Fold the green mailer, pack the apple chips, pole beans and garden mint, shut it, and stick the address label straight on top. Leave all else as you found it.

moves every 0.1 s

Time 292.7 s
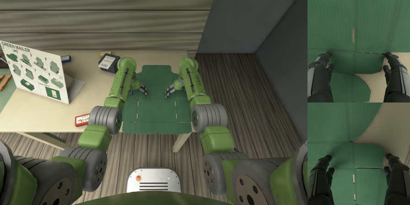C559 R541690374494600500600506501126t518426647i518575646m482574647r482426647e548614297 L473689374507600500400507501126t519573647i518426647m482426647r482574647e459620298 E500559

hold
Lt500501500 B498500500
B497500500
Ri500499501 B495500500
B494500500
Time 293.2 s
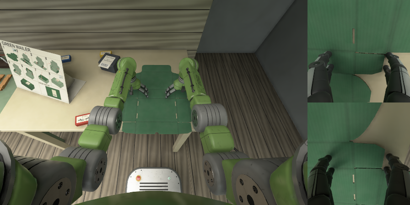C559 R541690374494600500600506501126t518426647i518575646m482574647r482426647e548613298 L473690374507600500400507501126t519574647i518426647m482426647r482574646e459620298 E500559

Ri500498501m500496501 B492500500
Lt500499500 B491500500
B490500500
Ri500498500 B490500500
B490500500
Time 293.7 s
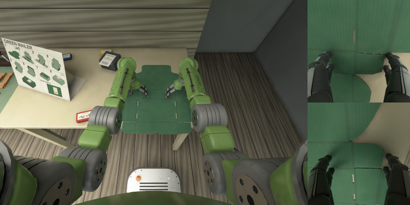C559 R541690374494600500600506501126t518426647i518573647m482573647r482426647e548613298 L473690374507600500400507501126t518574647i518426647m482426647r482574646e459620299 E500559

Rm500498501 B489500500
B489500500
Rm500498501 B490500500
Rm500498501 B491500500
B492500500
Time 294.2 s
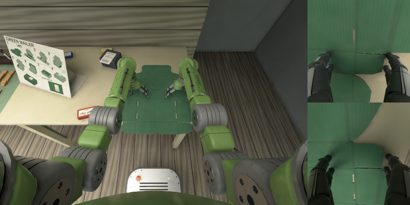C559 R541690374494600500600506501126t518426647i518573647m482574647r482426647e548613298 L473690374507600500400507501126t518574646i518426647m482426647r482574646e459620299 E500559

Ri500500501m500498501 Lr500499500 B493500500
B495500500
Lr500499501 B496500501
Ri500499500
Ri500499500m500498501 B499500500
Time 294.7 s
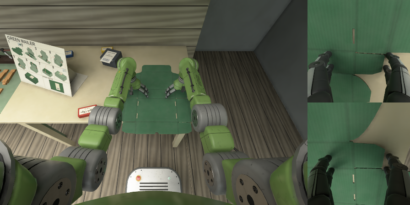C559 R541690374494600500600506501126t518426647i518575647m482574647r482426647e548613298 L473690375507600500400507501126t518574647i518426647m482426647r482574647e459620298 E500559

B499500500
B497500500
B495500500
B494500500
Lr500498500 B493500500
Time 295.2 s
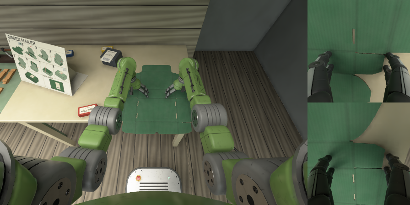C559 R541690374494600500600506501126t518426647i518575646m482574647r482426647e548613298 L473690374507600500400507501126t518574647i518426647m482426647r482574647e459620298 E500559

Ri500498501 B491501500
B490501500
B490500500
B490500500
Ri500498500 L500502499 B490500500
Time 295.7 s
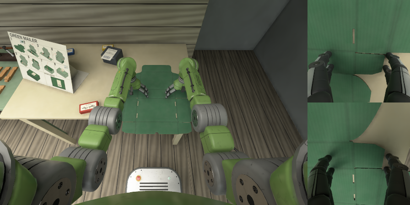C559 R541690374494600500600506501126t518426647i518574647m482574647r482426647e548614298 L473690374507600500400507501126t518574647i518426647m482426647r482573647e459620299 E500559

B490500500
Lr500500501 B490500500
Lr500501500 B491500500
B492500500
Lr500499500 B493500500
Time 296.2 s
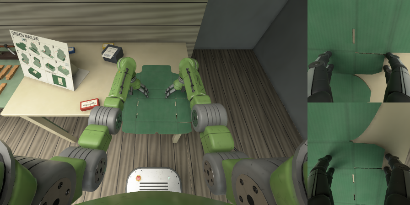C559 R541690374494600500600506501126t518426647i518573646m482574647r482426647e548614298 L473690374507600500400507501126t518574647i518426647m482426647r482575646e459620299 E500559

Ri500500501m500497500 B494500500
B496500500
hold
Rm500498501 B499500500
Ri500499500m500499501 B497500500
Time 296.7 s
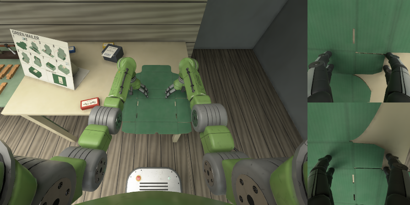C559 R541690374494600500600506501126t518426647i518574647m482573646r482426647e548614298 L473690374507600500400507501126t518574647i518426647m482426647r482574646e459620298 E500559

B494500500
B494500500
hold
hold
Rm500499501
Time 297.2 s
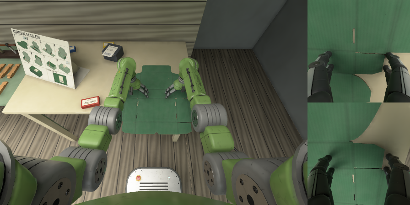C559 R541690374494600500600506501126t518426647i518574647m482574647r482426647e548614298 L473690375507600500400507501126t519574646i518426647m482426647r482574646e459620299 E500559

hold
hold
R500497499500500500500t500501500 L501498499500499500500t500499501i500501500m500501500r500498501
R499479497500498499500t500506500i500493500m500494500r500506500 L504483498498495499500t500493500i500506500m500506500r500493500
R497461493501495498500t500512500i500488500m500489500r500512500 L508468496496489497500t500488500i500511500m500511500r500488500
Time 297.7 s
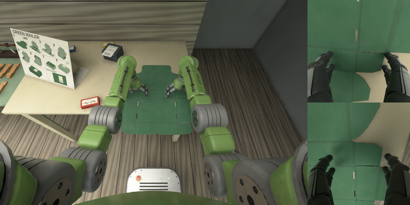C559 R540684372495600500600505502122t518431647i518569647m482569648r482430647e548612296 L474685373507600498400507495123t519569647i518431647m482431647r482569647e459619298 E500559

R490465479504485495500t500511500i500489500m500490499r500511500 L513471493494480494500i500511500m500511500r500489500
R484481463505475491500t500509500i500489500m500490499r500511500 L518485490492474493500t500492500i500511500m500511500r500489500
R481493456505470488500t500506500i500489500m500490500r500511500 L520495489490471492500t500494500i500511500m500511500r500489500
R480496457505470487500t500505500i500489500m500489500r500511500 L521498489490470492500t500495500i500511500m500511500r500489500
R480499457505470487500t500505500i500489500m500489500r500511500 L520500490490470492500t500494500i500511500m500511500r500489500
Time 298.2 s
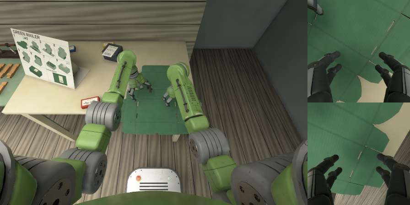C559 R532676355511599512588485545090t518444647i518551647m482552647r482449647e544616275 L484679369523597491416514447092t519556647i518449647m482449647r482551647e460613299 E500559

R481499456506469487500t500506500i500496500m500496500r500504500e501515449 L521500490490470492500t500493500i500511500m500511500r500489500
R481498456506469487500t500508500i500496500m500496500r500504500e506515450 L521499489490470491500t500492500i500511500m500511500r500489500
R481498456506469487500t500501500i500499500m500498500r500501500e510514453 L521499488490470491500t500492500i500511500m500511500r500489500
R482498456506469487500t500506500i500483499m500483499r500517499e515513456 L520500489491470492500t500491500i500512500m500512500r500488500
R482499456505469487500t500500499i500499500m500499500r500501500e520510459 L521501489490470492500t500491500i500512500m500512500r500488500
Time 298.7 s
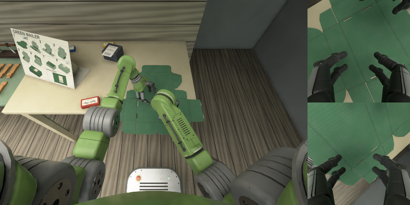C559 R523674333521592533545461580071t518453647i518539647m482540647r482460647e548623249 L496678364541591492459511409061t519543647i518466647m482466647r482534647e459612294 E500559

R482499456505470487500t500503500i500498500m500498500r500502500e524506464 L521502489490470492500t500491500i500512500m500512500r500487500
R482500457506470487500t500502500i500507500m500506500r500493500e529505470 L520505489491471492500t500489500i500506500m500506500r500494500
R483506458506471488500t500502500 L515514490493478494500t500488500i500506500m500506500r500495500
R485515463505473489500 L510521493495486496500t500488500
R490532478503483493500r500499500 L505522497498492497500t500487496i500522493m500522493r500479493
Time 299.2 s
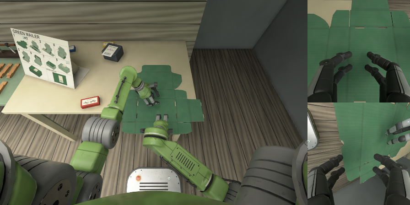C559 R514677313518583552492448585074t518454647i518545647m482545647r482455647e563626235 L504684360552585499498500400032t519525647i518477647m482477647r482523647e459616286 E500559

R496546494501493497500 L502521499t500498500i500501500m500501500r500499500
R499546504 L500518500t500500501i500496501m500496501r500504501
R500537509 L499515500t500502501
R500522517 L499515497m500491502r500508502
R501510522 L499515497m500490503r500508503
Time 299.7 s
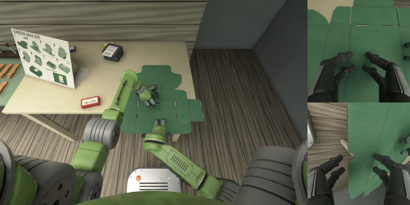C559 R514694318518583553489448585075t518454647i518545647m482545647r482455647e561631237 L504687361553585501500501400030t519523646i518478647m482484644r482517644e459618287 E500559

R500503517 Lm500489503r500510504
Lm500487504r500511505
Lm500485504r500512505
Lm500484505r500513506
Lm500483505r500514506
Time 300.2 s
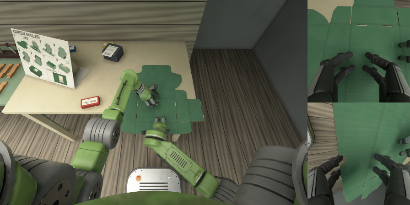C559 R514694321518583553489448585075t518454647i518545647m482545647r482455647e559632237 L504687361553585501500501400030t519523646i518477647m482482644r482518644e459618287 E500559

Lm500483505r500515506
R499502502 Lm500482505r500516506
R498503503 Lm500482504r500517505
Lm500482504r500518505
Lm500481504r500519505
Lr500520505
Ri500499500 Lm500481504r500521505
R500500501 L499516495498501500500r500522505
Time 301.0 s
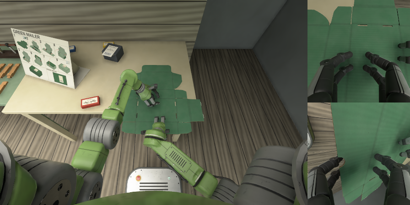C559 R513695321518583553489448585076t518454647i518546647m482545647r482455647e559632238 L504687361553585502500502400030t519523646i518477647m482478646r482519645e459618287 E500559

R500494501 Lm500481504r500522505
R501487502 Lr500523505
R501482503 Lr500524505
R500478505t500504500i500496500m500496500r500504500 Lr500525505
R500477508500500501500t500501500i500491500m500491500r500509500
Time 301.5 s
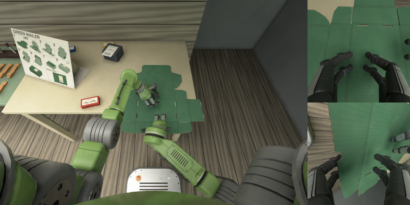C559 R514687322518583553489448585075t518454647i518545647m482544647r482455647e559630237 L504687362553585501500502400030t519523646i518477647m482477647r482519646e459618287 E500559

R500476511500500502500i500488500m500488500r500499500 Lm500481503r500526505
R501477514499501504500i500488500m500488500r500499500 Lr500527504
R502480516498501505500t500503500i500497500m500497500r500505500 Lm500484503
R502485517496501505500t500519498i500479494m500479494r500530495 Lm500491501r500528504
R502489518494501505500t500534493i500462484m500462484r500550485 Lm500493501r500528504
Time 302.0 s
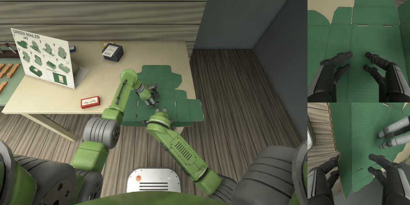C559 R514677327512585551494450586054t518458646i518529646m482528646r482456647e557628238 L504687362553585501500502400030t519523646i518477647m482471648r482520646e459618287 E500559

R502493519493500505500t500536489i500457478m500457477r500557476 Lm500494501r500529504
R501495520493500506500t500522493i500475488m500475487r500541482 Lm500495501r500530504
R501497522493500506500t500518494i500482493m500482493r500533485 Lm500496501
R500498524495500506500t500512498i500489498m500488498r500525492 Lm500498501
R500501524496500506500t500506500i500495500m500494500r500517496 Lm500499501
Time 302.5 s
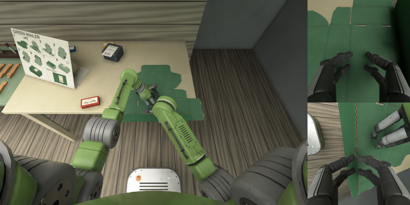C559 R515676335505592538498462593004t518483643i518503640m482504640r482482643e550627246 L504687362553585501500502400030t519523646i518477647m482470648r482522646e459618287 E500559

R500504523496501505500t500500501i500501500m500500501r500509499 Lm500501501r500529504
R500508521496501504500t500498501i500504501m500504502r500505500 Lm500502500
R500512517496500502500t500490503i500516506m500517506r500492503 Lm500503500
R500510511i500520506m500521506r500488504 Lm500504499r500529503
R499506502t500497501i500514503m500514503r500489503 Lm500504499
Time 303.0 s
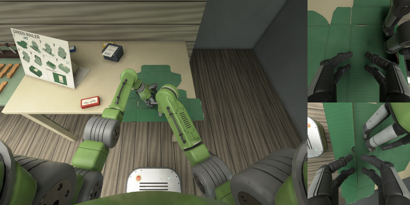C559 R515678344500595531501469595023t518477646i518516646m482517646r482481644e546626255 L504687362553585501500501400030t519523646i518477647m482472648r482523646e459618287 E500559

R499500488504500499500t500494501i500513501m500512501r500485503 Lm500505499
R499495476507500497500t500489500i500514500m500513500r500476503 Lm500506499
R498495466510499494500t500485500i500516500m500516500r500472500 Lm500507498
R500499466507499493500t500481500i500517500m500518500
R509507479493500498500t500479499i500518500m500518500r500488499 Lm500508498r500527504
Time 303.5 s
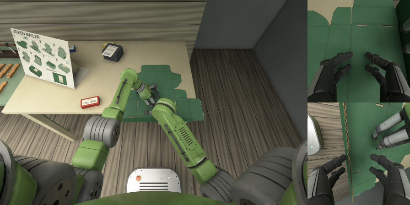C559 R515676332506591541497459591063t518460647i518538647m482538647r482453647e552627242 L504687362553585501500501400030t519523646i518477647m482474647r482525646e459618287 E500559

R517512493479500505500t500486500i500515500m500515500r500494500 L499513491500503501500t500505500i500495500m500503498r500531502
R520514500472500508500t500494500 L499501489502513504500t500510500i500489500m500494499r500537500
R521513500471499509500 L498492486506523507500t500515500i500485500m500484500r500544497
R525513499472499512500t500501500 L497492487510532509500t500516500i500483500m500480501r500536492
R530511499476499516500 L496495487512539510500t500515500i500484500m500481501r500500498
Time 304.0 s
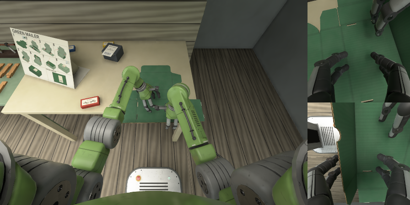C559 R525682328493600498499502600090t518446646i518553647m482553647r482447647e548622254 L503684356545589493471507405060t519539646i518463647m482464646r482568645e461616286 E500559

R535509500484500522500 L496499486512542512500m500488500r500483501
R538507502493501526500 L496501486512541512500r500479503
R539506503500502528500 L496501486512541512500
R539505503505502529500 L495501485511541512500r500494501
R538505503506503529500 L495502485511540512500
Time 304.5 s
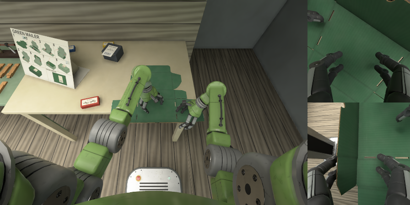C559 R543685329448585487494512599090t518447646i518553647m482553647r482447647e556621264 L500684350517598490412511453080t519548646i518452647m482452646r482549647e465618283 E500559

R533505503505503525500 L496505486511538511500
R519504502503501514500 L497511488509531510500
R505503500501500504500 L497517491506522507500
L498520495503511503500
L498518498501504501500
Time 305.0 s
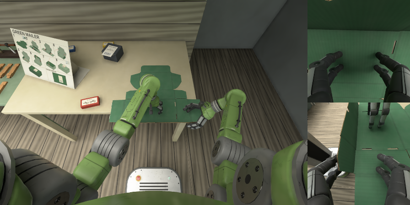C559 R552685331429570492494505600090t518447646i518553647m482553647r482447647e563622269 L498689345500600500400500500080t519548646i518452647m482452646r482549646e466624275 E500559

L499515499500500500500
hold
hold
Lr500498501
R500500506500501498500
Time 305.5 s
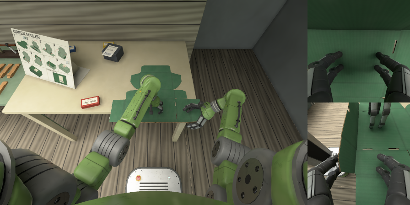C559 R552685331430571492494505600090t518447646i518553647m482553647r482447647e563622270 L498689346500600501400500501080t519548646i518452646m482452646r482549646e466624276 E500559

R501495520501502493500
R499490534503503487500 Lt499499501m500499501r500497502
R492491540504503481500e490501509 Le499502499
R483495538504503479500 Li500499502
R473501532503502478500 Lr500496502
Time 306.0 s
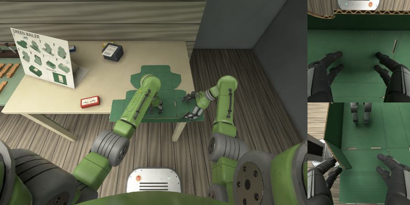C559 R549681346449586498499501600092t518445646i518553647m482553647r482447647e559621274 L498688346500600501400500501080t518548647i518452646m482452647r482549646e466623276 E500559

R466506524502501478500t500502501
R461508511501501479500t500503501
R460509497501501483500
R465511482500501490500
R475511477 Lt500500499i500499501r500496501
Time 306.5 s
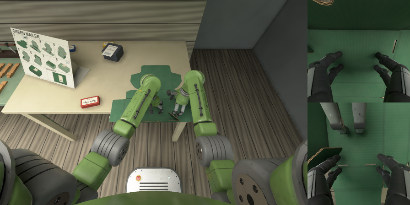C559 R532684348479598500500500600089t518448647i518553647m482553647r482447647e549623272 L498688346500600501400500501080t518548647i518452647m482452647r482549647e466623276 E500559

R487508485500500500500 Lm500499500
R504503497500500503500 Li500499501r500496501
R531499506498503510500t501499499
R552495512496508516500
R553490517494514519500t500498499
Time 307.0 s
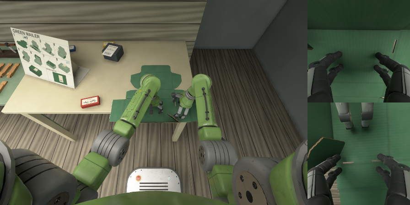C559 R540684346467595500506502600089t519448646i518553647m482553647r482447647e553623271 L498688346500600501400500501080t518548646i518452647m482452647r482548646e466623276 E500559

R541488520491519519500t500499500 L499515498500500500500
R525487522488522517500 L499515497504500500500
R513487524486524515500 L499515497508499500500
R506487524485525514500 L499515496510499500500m500500499r500495501
R505487523485525513500e515490521 L499515497510499501500e495508486
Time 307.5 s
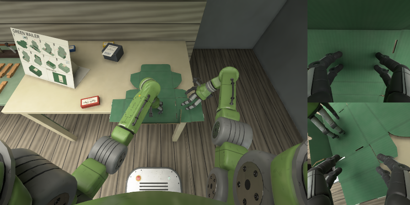C559 R551676357440580500540530587090t519447646i518553647m482553647r482447647e565614286 L498688346501599512400501501080t518548646i518452646m482451647r482549647e464626270 E500559

R505487523485525513500 L499516497510499501500t501500501m500501500
R505487523485525514500 L498516497510499500500
R505488523486525514500 L498516498510499500500
R505488523486525514500 L499516498509499500500r500494501
R504488523485525513500e507514501 Le495515488
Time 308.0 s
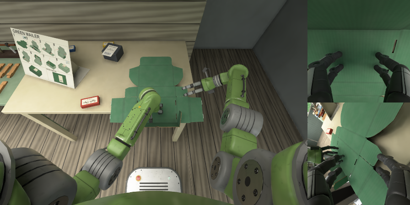C559 R553668369424563512560562550090t519447646i518553647m482553647r482447647e572609294 L498688345500595530400500502080t518548647i518452646m482452647r482549647e460629260 E500559

R504489523485525513500e504522497 Le498512495
R504494522485525514500e503515496 L498516501500499500500e500506500
R504505521487523513500
R502532514491516508500
R500547508496509504500
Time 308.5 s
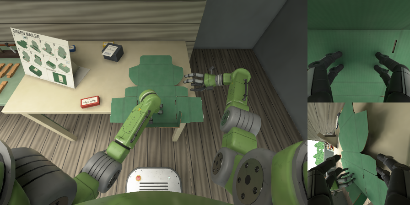C559 R555668380419551529555583509090t519447646i518553647m482553647r482447647e574616295 L498688345500595532400500502080t518548647i518452646m482452647r482549647e460630259 E500559

R500534504 Li500499502r500493501
R500514502
R500504501500500499500
hold
L499516501
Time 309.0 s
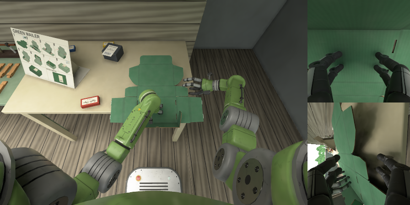C559 R556676380419550531554584506090t519447646i518553647m482553647r482447647e575618296 L498688345501595532400500502080t519547647i518452647m482452647r482548647e460630259 E500559

Lt500501500
hold
R500504502
hold
hold
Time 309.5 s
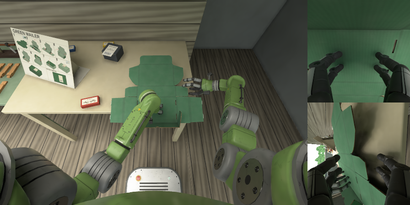C559 R556677380419550531555584506090t519447646i518553647m482553647r482447647e575618296 L498688345501595532400500502080t518548647i518452647m482452647r482549647e460630259 E500559

hold
R493502502
R485502502 Li500499501r500492501
R482503502 Lt500501500
R483500502
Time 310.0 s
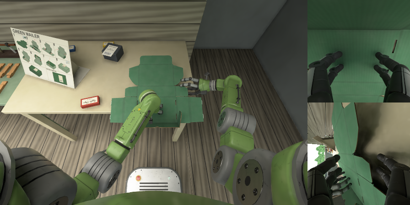C559 R551677380420551531555583506090t519447646i518553647m482553647r482447647e573619295 L498688345501595532400500502080t518548647i518452647m482452647r482548647e460630259 E500559

R486487498
R489473494
R486467494
R479470494m500499500
R471478497
